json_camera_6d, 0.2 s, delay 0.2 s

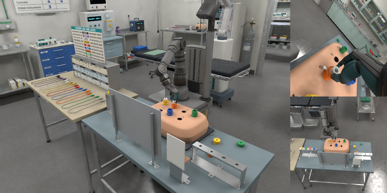R 190 30 1385, 4 92 40, 67 27 -69, 10, tips 13 24 104, 13 56 105, 6 37 56. Base. Camera 757, -4 -91 -40
{"arm": {"position": [0.190, 0.030, 1.385], "rotation": [0.741, -0.297, 0.602, 0.670, 0.272, -0.690], "gripper": 0.010, "thumb": [0.013, 0.024, 0.104], "index": [0.013, 0.056, 0.105], "middle": [0.006, 0.037, 0.056]}, "base": [0.000, 0.000, 0.000]}

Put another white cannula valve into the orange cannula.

{"arm": {"position": [0.190, 0.032, 1.386], "rotation": [0.742, -0.296, 0.602, 0.670, 0.273, -0.691], "gripper": 0.000, "thumb": [0.013, 0.028, 0.103], "index": [0.014, 0.051, 0.104], "middle": [0.006, 0.037, 0.056]}, "base": [0.000, 0.000, 0.000]}
